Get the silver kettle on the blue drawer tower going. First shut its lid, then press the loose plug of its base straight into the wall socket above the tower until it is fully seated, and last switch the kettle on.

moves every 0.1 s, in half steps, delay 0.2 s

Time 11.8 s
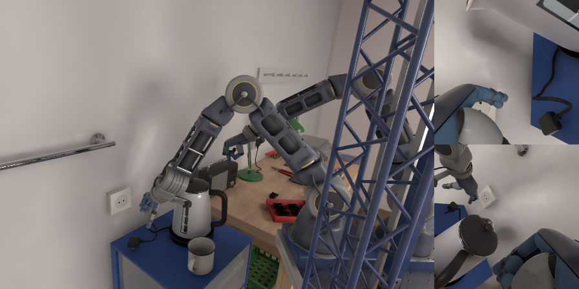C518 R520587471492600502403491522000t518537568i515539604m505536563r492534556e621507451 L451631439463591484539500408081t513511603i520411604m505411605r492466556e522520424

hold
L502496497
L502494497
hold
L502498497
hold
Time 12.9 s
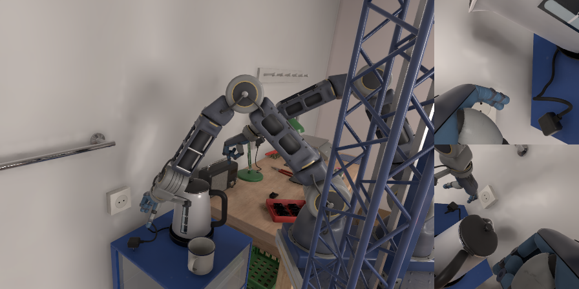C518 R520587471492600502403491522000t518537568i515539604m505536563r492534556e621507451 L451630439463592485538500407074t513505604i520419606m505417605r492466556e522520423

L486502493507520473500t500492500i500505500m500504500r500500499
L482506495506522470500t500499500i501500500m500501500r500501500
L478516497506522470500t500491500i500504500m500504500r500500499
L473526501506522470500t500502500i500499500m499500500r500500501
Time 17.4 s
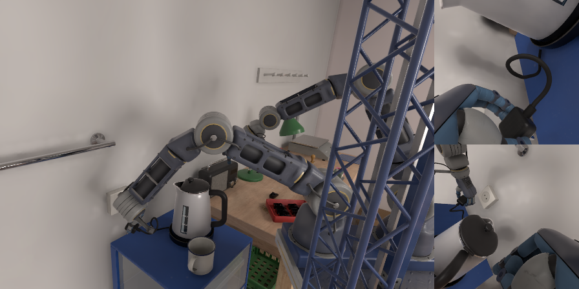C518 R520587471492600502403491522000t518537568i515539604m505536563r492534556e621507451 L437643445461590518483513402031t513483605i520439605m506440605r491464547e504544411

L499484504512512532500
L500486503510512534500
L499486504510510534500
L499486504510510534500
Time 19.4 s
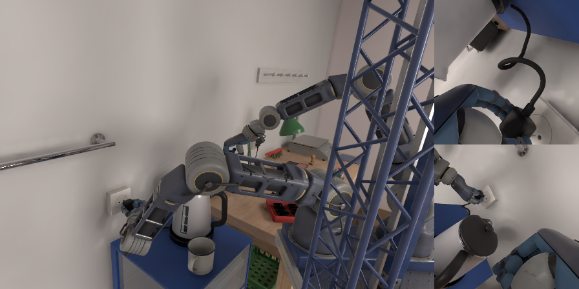C518 R520587471492600502403491522000t518537568i515539604m505536563r492534556e621507451 L432629452420500561439500420031t514483604i520439605m506440605r491464547e500561389

L500498500500500503500
L496498502503500507500
L494500505503500509500
L491500506503498509500
L494500505501498506500
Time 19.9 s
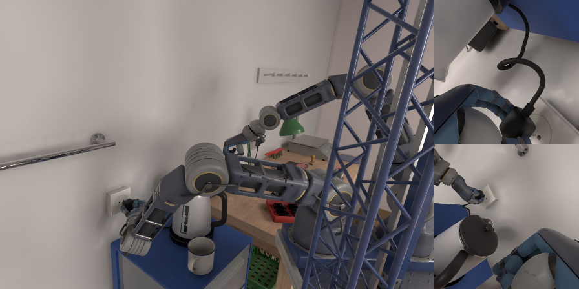C518 R520587471492600502403491522000t518537568i515539604m505536563r492534556e621507451 L431629453421497561439499420031t513483604i520439605m506440605r491464547e500563390

L494498505
L492496504
L493498503
hold
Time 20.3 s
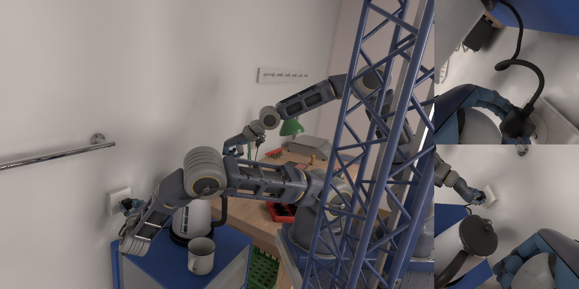C518 R520587471492600502403491522000t518537568i515539604m505536563r492534556e621507451 L430629455420494560440497420031t513483604i520439605m506440605r491464547e499565391

hold
L501496498
hold
Lt500478494i499511498m499511497
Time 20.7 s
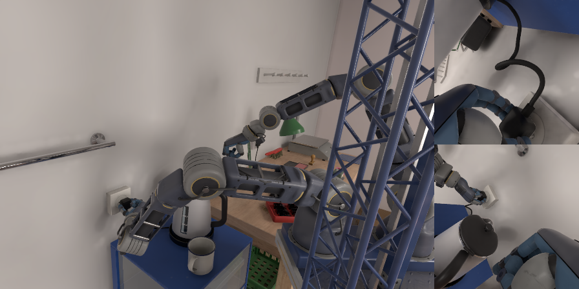C518 R520587471492600502403491522000t518537568i515539604m505536563r492534556e621507451 L429629455420494560440497420031t513483604i520439605m506440605r491464547e499565391

L499496502t502467487i498517495m499517493r500500501
L495496504t503462484i498519494m499519492
L491498506i498520494m499520492
L490498508
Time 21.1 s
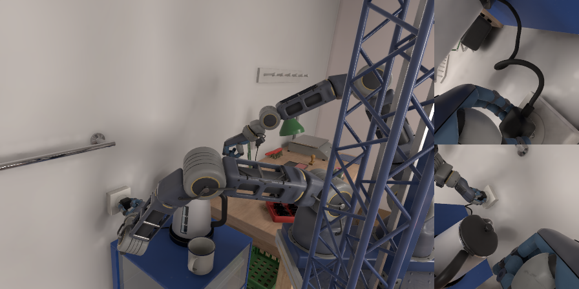C518 R520587471492600502403491522000t518537568i515539604m505536563r492534556e621507451 L429629455420494560440497420030t513482604i520439605m505440605r491464547e499565391

L489496509r500500499
L487496508
L485496511
L484496513
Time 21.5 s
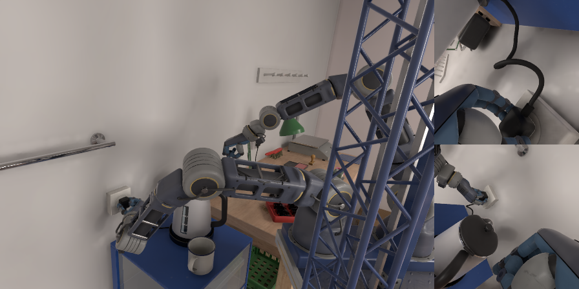C518 R520587471492600502403491522000t518537568i515539604m505536563r492534556e621507451 L427629456420494560440497420029t513482604i520440605m505440605r491464547e498566393

L485496511
L484494513t504462483i497520494
L484494513
hold
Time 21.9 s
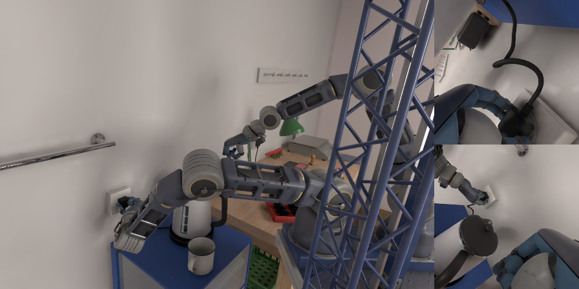C518 R520587471492600502403491522000t518537568i515539604m505536563r492534556e621507451 L426629457420494560440498420029t513482604i520440605m505440605r491464547e498567393

hold
L489494509
L494494505
L499494502
L503494500t503470490i499516496m500515495
Lt501489498i500505499m500505499
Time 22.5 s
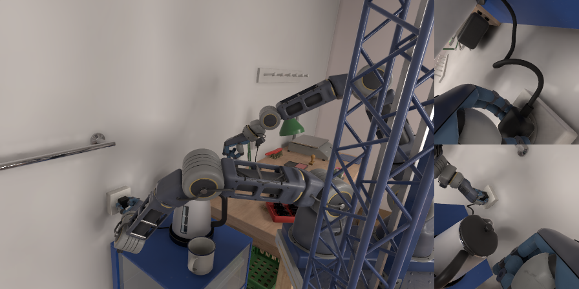C518 R520587471492600502403491522000t518537568i515539604m505536563r492534556e621507451 L426629457420494560440497420029t513482604i519440605m505440605r491464547e498567393

Lt499501500i500499500m500499500
Lt499503500i499497500m500497500
Lt499504499i499495500m500495500
Lt499508500i500491500m500491500r500501504
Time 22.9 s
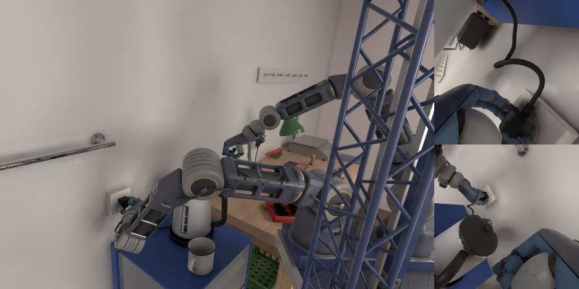C518 R520587471492600502403491522000t518537568i515539604m505536563r492534556e621507451 L426629457420494560440497420034t513485605i520438605m505438605r491464547e498566393

Lt500506500i501494500m500494500r500502506
Lt500503500i501498500m500498500r500502507
L505498496t500505500i500496500m500495500
L512496489i500496500r500500503
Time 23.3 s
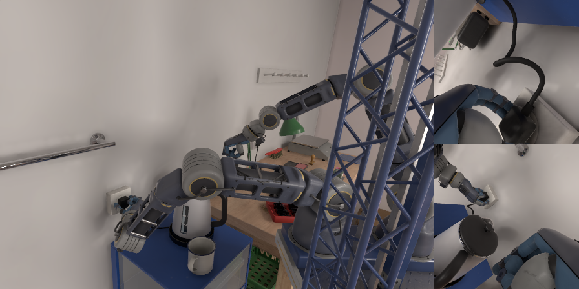C518 R520587471492600502403491522000t518537568i515539604m505536563r492534556e621507451 L426629457420494560440497420047t512491604i520431605m505431605r492466551e498566393

L524494480i500496500
L542490468
L553486459r500500501
L547488464e517472465
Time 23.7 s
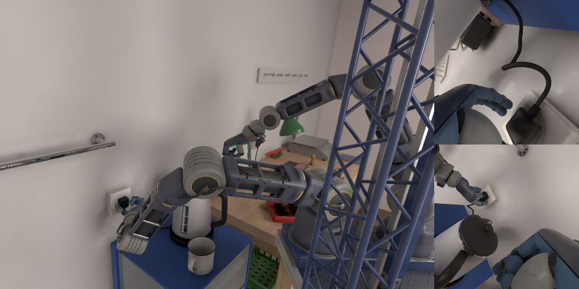C518 R520587471492600502403491522000t518537568i515539604m505536563r492534556e621507451 L429629455420494560440497420055t512495604i520427605m505427605r492466555e499565392

L532490476
L516494487
hold
hold
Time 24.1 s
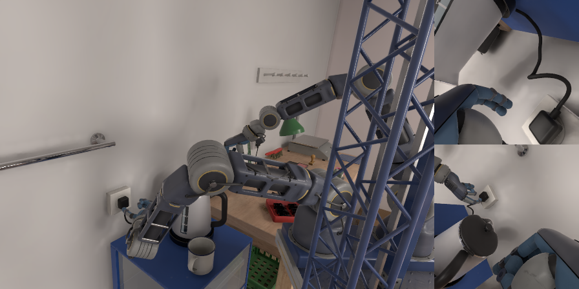C518 R520587471492600502403491522000t518537568i515539604m505536563r492534556e621507451 L438627448420494560440497420056t512495604i520427605m505427605r492466556e502559385

hold
R499504487500496503500
R496512475501492508500
R489526453503486517500
R484538435504482522500
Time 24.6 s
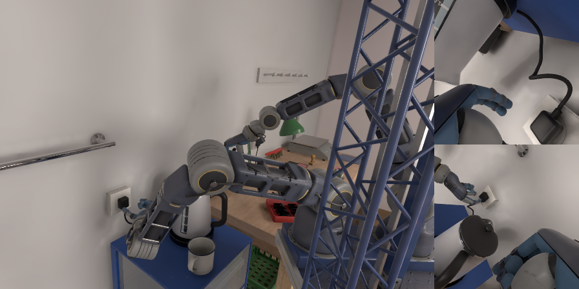C518 R519588470490599502403490520000t518537568i515539604m505536563r492534556e621507451 L438627448420494560440497420056t512495604i520427605m505427605r492466556e502558385

R483550427504478525500
R483558427505476528500
R484566433505476531500e442524482
R485572441505476531500
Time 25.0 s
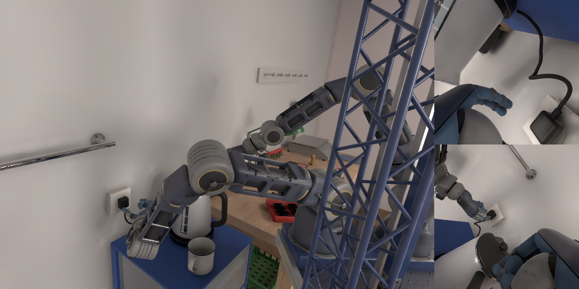C518 R515597457473596502404473506000t518537568i515539604m505536563r492534556e614509447 L438627448420494560440497420056t512495604i520427605m505427605r492466556e502558385

R490580452507476529500
R492590465507476529500
R496600478504476529500
R500606490504476529500
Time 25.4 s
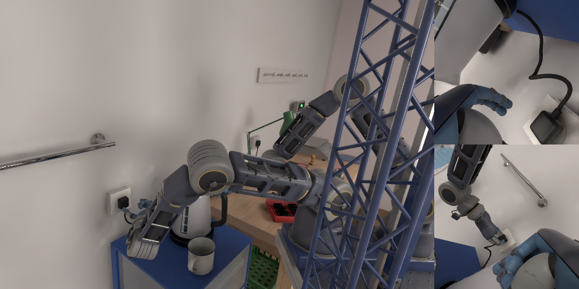C518 R511614445453588500412453487000t518537568i515539604m505536563r492534556e599520450 L438627448420494560440497420056t512495604i520427605m505427605r492466556e502558385

R492604497504480525500
R482598497503484519500
R468586500502490511500
R461572504501496506500
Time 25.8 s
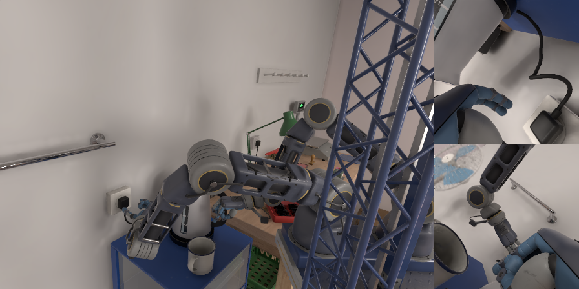C518 R509637443437578494426438472000t518537568i515539604m505536563r492534556e587545463 L438627448420494560440497420056t512495604i520427605m505427605r492466556e502558385

R466554503e472560498
R477540501
R490528498
R498522499500500500500 L504498498
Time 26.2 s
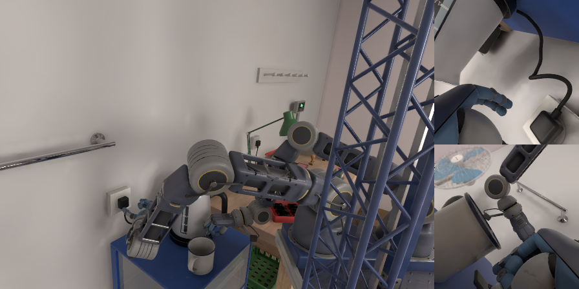C518 R501651444435575492430436470000t518537568i515539604m505536563r492534556e581560463 L438627448420494560440497420056t512495604i520427605m505427605r492466556e502558385

R501516498
R503516500
hold
hold
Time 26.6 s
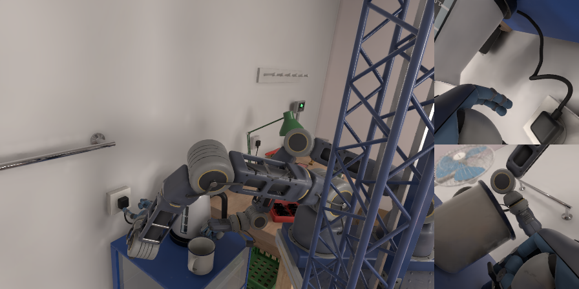C518 R500655444434575492430435470000t518537568i515540605m505536563r492534556e580563464 L438627448420494560440497420056t512495604i520427605m505427605r492466556e502558385

R501502498
R501480498
R505454496
R512438496
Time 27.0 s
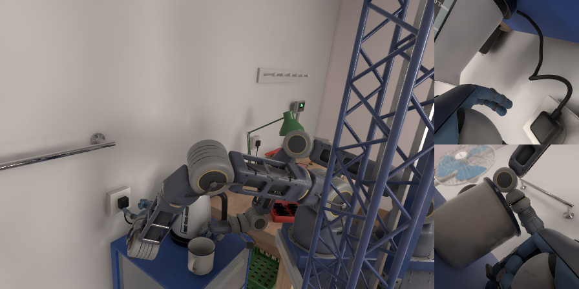C518 R500656444435575492430436470000t518537568i515539604m505536563r492534556e580562464 L438627448420494560440497420056t512495604i520427605m505427605r492466556e502558385

R533430494
R552430492
R555436492
R547446492
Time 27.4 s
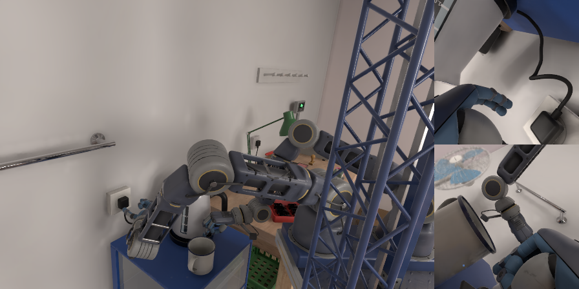C518 R503645443435575492430436470000t518537568i515539604m505536563r492534556e583552464 L438627448420494560440497420056t512495604i520427605m505427605r492466556e502558385

R535462492
R522476496
R511488498
hold
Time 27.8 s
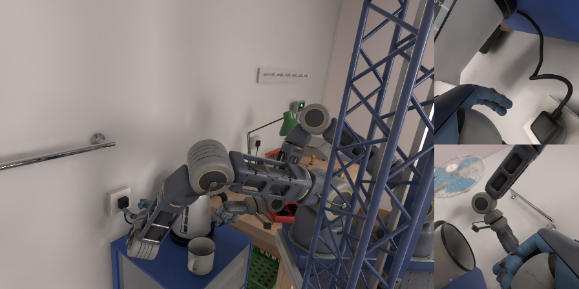C518 R513633442435575492430436470000t518537568i515539604m505536563r492534556e591539463 L438627448420494560440497420056t512495604i520427605m505427605r492466556e502558385

hold
hold
hold
hold
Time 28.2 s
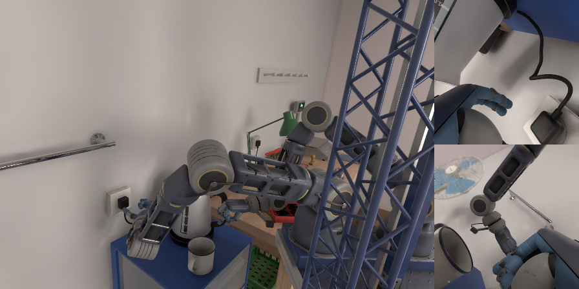C518 R514633442435575492430436470000t518537568i515539604m505536563r492534556e591539463 L438627448420494560440497420056t512495604i520427605m505427605r492466556e502558385

hold
hold
hold
hold
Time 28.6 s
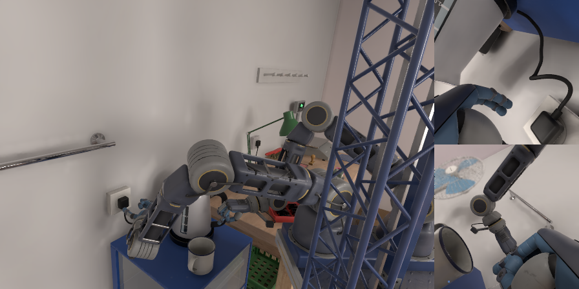C518 R514633442435575492430436470000t518537568i515539604m505536563r492534556e591539463 L438627448420494560440497420056t512495604i520427605m505427605r492466556e502558385

hold
hold
hold
hold
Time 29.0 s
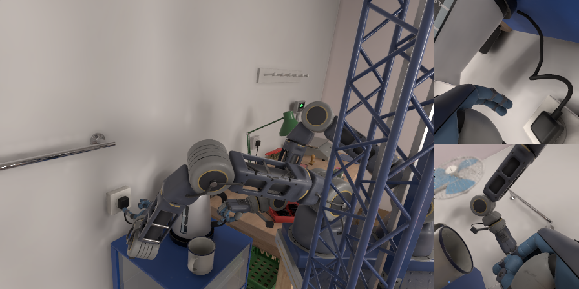C518 R514633442435575492430436470000t518537568i515539604m505536563r492534556e591539463 L438627448420494560440497420056t512495604i520427605m505427605r492466556e502558385

done
